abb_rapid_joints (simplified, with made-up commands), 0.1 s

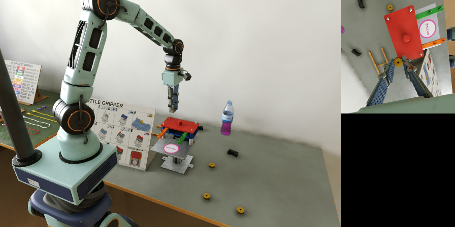R joints 26 18 3 106 -2 55 -108, 445 -183 271, 0 -1 -100, -100 6 0, 24. Torso joints 373. Base. Camera -457 -562 743, 81 35 -46, 40 -92 0
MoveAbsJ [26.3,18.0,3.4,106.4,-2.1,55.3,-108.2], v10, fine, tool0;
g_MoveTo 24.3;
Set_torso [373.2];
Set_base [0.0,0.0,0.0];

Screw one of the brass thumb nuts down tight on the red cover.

MoveAbsJ [26.0,17.3,4.2,109.8,-1.9,53.1,-109.6], v200, fine, tool0;
g_MoveTo 15.1;
Set_base [0.0,-0.1,0.0];
